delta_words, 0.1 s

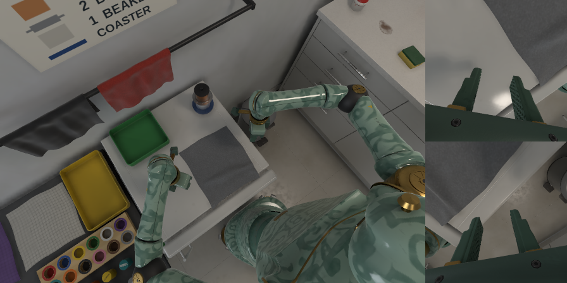R 165 855 306, 0 99 -16, 2 16 99, 39. L -113 855 110, 16 99 -6, 93 -17 -32, 41. Base. Camera 1795, 0 95 31, 100 0 0

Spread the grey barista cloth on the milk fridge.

R left 14 down 2 away 8 tipaway 2 ccw 6 L left 1 down 2 away 19 tipaway 1 cw 6 tipleft 1 B500500500
